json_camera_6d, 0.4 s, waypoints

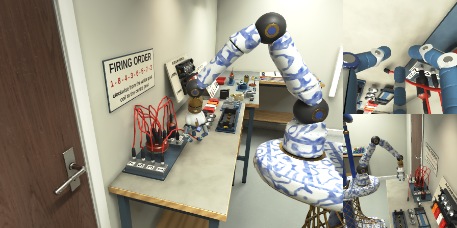R 107 106 1026, 5 82 57, -90 -21 38, 30, tips 0 -23 146, 20 11 147, -20 11 146. Base. Camera 623, -3 -93 -37
{"arm": {"position": [0.107, 0.106, 1.026], "rotation": [-0.433, 0.529, -0.729, -0.900, -0.207, 0.385], "gripper": 0.030, "thumb": [0.000, -0.023, 0.146], "index": [0.020, 0.011, 0.147], "middle": [-0.020, 0.011, 0.146]}, "base": [0.000, 0.000, 0.000]}

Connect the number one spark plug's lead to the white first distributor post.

{"arm": {"position": [0.128, 0.089, 1.072], "rotation": [0.045, 0.619, -0.784, -0.991, 0.127, 0.043], "gripper": 0.030, "thumb": [0.000, -0.024, 0.146], "index": [0.021, 0.011, 0.147], "middle": [-0.020, 0.011, 0.146]}, "base": [0.000, 0.000, 0.000]}
